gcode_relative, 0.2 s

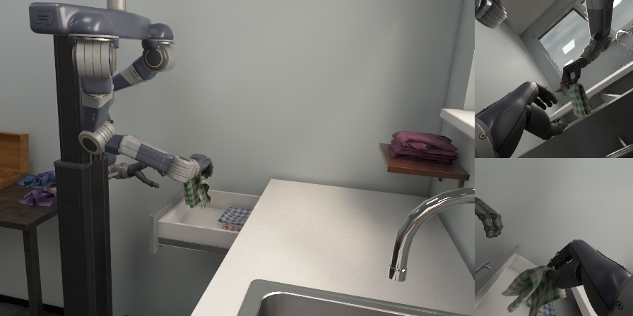R 269 136 983, 0 64 -77, 1 77 64, 0, tips 17 38 124, 22 53 126, 4 51 125, -12 47 121, -28 49 109. L 90 184 932, 88 -3 -47, -47 2 -88, 41, tips 15 -19 124, 21 -75 125, 4 -75 125, -13 -76 122, -27 -77 109. Base. Camera 749 -1254 1442, -23 94 -25, 97 25 5

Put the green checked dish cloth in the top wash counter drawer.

T1 G91 G1 X0.9 Y7.5 Z-6.0 A-0.6 B-0.3 C0.0 S0.0
T2 G91 G1 X0.0 Y0.0 Z0.0 A0.0 B0.0 C0.0 S41.5
